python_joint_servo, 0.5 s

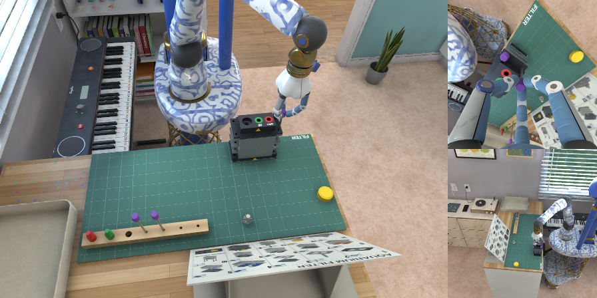R joints -19 12 25 97 -7 74 38, 374 265 221, -1 -4 -100, 99 14 -2, 12, tips 0 -15 146, 8 5 145, -14 7 146. Torso joints 515. Base. Camera 959 6 873, -59 9 -81, 12 99 2
arm.servo_j([-0.336, 0.213, 0.444, 1.692, -0.116, 1.296, 0.666])
arm.gripper.move(0.012)
arm.move_thumb(0.000, -0.015, 0.146)
arm.move_index(0.008, 0.005, 0.145)
arm.move_middle(-0.014, 0.007, 0.146)
torso.move(0.515)
base.move(0.000, 0.000, 0.000)

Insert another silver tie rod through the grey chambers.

arm.servo_j([-0.345, 0.257, 0.435, 1.804, -0.142, 1.139, 0.687])
arm.gripper.move(0.000)
arm.move_thumb(-0.001, 0.001, 0.138)
arm.move_index(-0.002, -0.002, 0.139)
arm.move_middle(0.003, -0.009, 0.133)
